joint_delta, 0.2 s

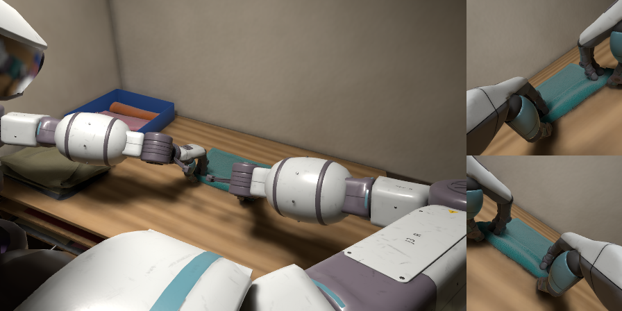R joints 104 43 -113 116 22 -61 97, 701 -82 28, 20 5 -98, 98 7 21, 18, tips 21 39 153, 30 78 155, 6 78 154. L joints 84 48 -88 114 22 -60 75, 713 100 28, 21 -7 -98, -97 15 -21, 21, tips 21 -37 153, 30 -78 155, 6 -79 154. Torso joints 517. Base. Camera 18 -248 683, 77 24 -58, 36 -93 9

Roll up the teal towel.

R503500502495510507494482t500505500i500494500m500495500 L502499501496505501497493t500496500i500506500m500504500 B500500500
